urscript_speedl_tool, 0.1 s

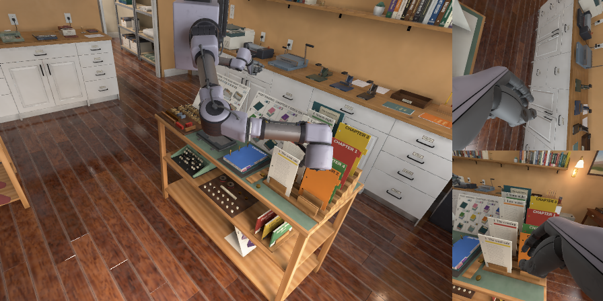R 336 560 772, -20 85 49, 79 -15 59, 14, tips 15 33 124, 22 62 125, 5 61 126, -11 40 66, -27 38 59. L 280 513 1763, 93 19 33, 35 -74 -57, 13, tips 15 -33 125, 22 -61 125, 5 -61 126, -11 -40 66, -27 -38 59. Base. Camera 867, 5 56 82, 100 -8 0

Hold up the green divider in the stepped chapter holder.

speedl(in_tool([-0.080, 0.159, -0.021, -0.23, -0.02, 0.00]), a=5) # right
rq_move(219) # right
set_thumb([0.000, 0.000, 0.000]) # right
set_index([0.000, 0.000, 0.000]) # right
set_middle([0.000, 0.000, 0.000]) # right
set_ring([0.000, 0.000, 0.000]) # right
set_little([0.000, 0.000, 0.000]) # right
speedl(in_tool([0.000, 0.000, 0.000, 0.00, 0.00, 0.00]), a=5) # left
rq_move(220) # left
set_thumb([0.000, 0.000, 0.000]) # left
set_index([0.000, 0.000, 0.000]) # left
set_middle([0.000, 0.000, 0.000]) # left
set_ring([0.000, 0.000, 0.000]) # left
set_little([0.000, 0.000, 0.000]) # left
set_base([0.000, 0.000, 0.00])
